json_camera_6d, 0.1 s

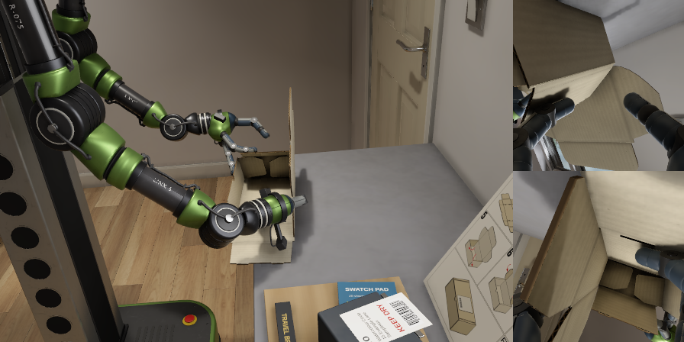R 74 81 1115, 36 1 93, -87 37 34, 67, tips 0 -21 147, 12 41 143, -12 86 142. L 3 -75 1288, 85 42 -30, 52 -74 43, 82, tips 0 32 145, 12 -103 129, -12 -30 148. Base. Camera 1423, -9 -88 -47
{"right": {"position": [0.074, 0.081, 1.115], "rotation": [0.341, 0.930, -0.138, -0.867, 0.368, 0.336], "gripper": 0.067, "thumb": [0.000, -0.021, 0.147], "index": [0.012, 0.041, 0.143], "middle": [-0.012, 0.086, 0.142]}, "left": {"position": [0.003, -0.075, 1.288], "rotation": [0.039, 0.525, 0.850, 0.519, -0.738, 0.432], "gripper": 0.082, "thumb": [0.000, 0.032, 0.145], "index": [0.012, -0.103, 0.129], "middle": [-0.012, -0.030, 0.148]}, "base": [0.000, 0.000, 0.000]}

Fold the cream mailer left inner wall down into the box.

{"right": {"position": [0.071, 0.086, 1.118], "rotation": [0.363, 0.919, -0.153, -0.852, 0.394, 0.345], "gripper": 0.069, "thumb": [0.000, -0.020, 0.146], "index": [0.012, 0.043, 0.147], "middle": [-0.012, 0.094, 0.136]}, "left": {"position": [0.010, -0.053, 1.284], "rotation": [-0.148, 0.579, 0.802, 0.569, -0.613, 0.548], "gripper": 0.083, "thumb": [0.000, 0.032, 0.145], "index": [0.012, -0.101, 0.131], "middle": [-0.012, -0.035, 0.148]}, "base": [0.000, 0.000, 0.000]}
